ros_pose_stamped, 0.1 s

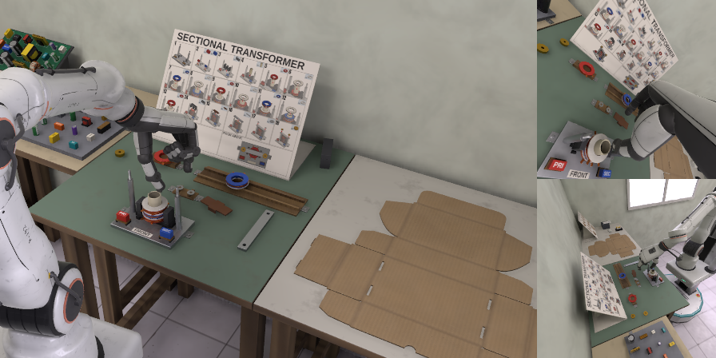R 494 -24 113, -5 -25 -97, 96 -29 3, 41, tips 21 23 177, 21 110 178, 9 62 105, -14 57 94, -30 55 84. Base. Camera -479 -549 899, 77 24 -58, 33 -94 5
pose: {position: {x: 0.4944, y: -0.0236, z: 0.1133}, orientation: {x: 0.799, y: 0.587, z: -0.096, w: 0.087}}
gripper: {position: 0.0414}
thumb: {thumb_x: 0.0212, thumb_y: 0.0232, thumb_z: 0.1766}
index: {index_x: 0.0213, index_y: 0.1099, index_z: 0.1781}
middle: {middle_x: 0.0092, middle_y: 0.0619, middle_z: 0.1051}
ring: {ring_x: -0.0141, ring_y: 0.0572, ring_z: 0.0935}
little: {little_x: -0.0300, little_y: 0.0549, little_z: 0.0843}
base: {forward: 0.0000, left: 0.0000, turn_left: 0.000}

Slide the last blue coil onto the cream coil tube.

pose: {position: {x: 0.5360, y: -0.0496, z: 0.1065}, orientation: {x: 0.834, y: 0.542, z: -0.072, w: 0.067}}
gripper: {position: 0.0415}
thumb: {thumb_x: 0.0212, thumb_y: 0.0229, thumb_z: 0.1766}
index: {index_x: 0.0213, index_y: 0.1097, index_z: 0.1775}
middle: {middle_x: 0.0092, middle_y: 0.0620, middle_z: 0.1045}
ring: {ring_x: -0.0142, ring_y: 0.0577, ring_z: 0.0930}
little: {little_x: -0.0295, little_y: 0.0550, little_z: 0.0843}
base: {forward: 0.0000, left: -0.0002, turn_left: 0.000}
